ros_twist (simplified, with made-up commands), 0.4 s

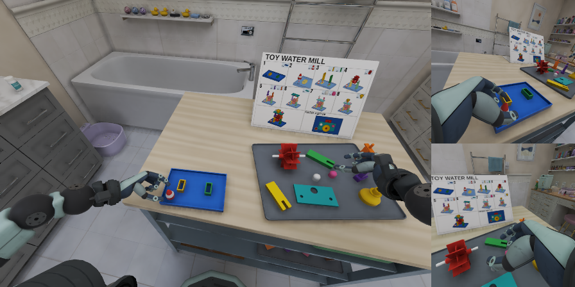R 484 -269 152, 47 57 -67, 77 -64 -1, 27, tips 12 12 104, 13 67 106, 6 36 62, -9 34 55. L 339 217 68, 0 -86 -51, -100 0 1, 22, tips 12 -16 104, 12 -63 105, 5 -36 62, -9 -34 55. Base. Head 12 48. Camera 129 16 549, 65 14 -74, 21 -98 0

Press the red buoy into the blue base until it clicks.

right_twist: {linear: {x: -0.001, y: 0.000, z: 0.000}, angular: {x: 0.00, y: 0.00, z: 0.00}}
right_gripper: {position: 0.027}
right_thumb: {thumb_x: 0.000, thumb_y: 0.000, thumb_z: 0.000}
right_index: {index_x: 0.000, index_y: 0.000, index_z: 0.000}
right_middle: {middle_x: 0.000, middle_y: 0.000, middle_z: 0.000}
right_ring: {ring_x: 0.000, ring_y: 0.000, ring_z: 0.000}
left_twist: {linear: {x: -0.028, y: -0.007, z: -0.014}, angular: {x: 0.00, y: 0.00, z: 0.00}}
left_gripper: {position: 0.021}
left_thumb: {thumb_x: 0.000, thumb_y: 0.000, thumb_z: 0.000}
left_index: {index_x: 0.000, index_y: 0.000, index_z: 0.000}
left_middle: {middle_x: 0.000, middle_y: 0.000, middle_z: 0.000}
left_ring: {ring_x: 0.000, ring_y: 0.000, ring_z: 0.000}
cmd_vel: {linear: {x: 0.000, y: 0.000}, angular: {z: 0.000}}
head: {pan: 0.00, tilt: 0.00}
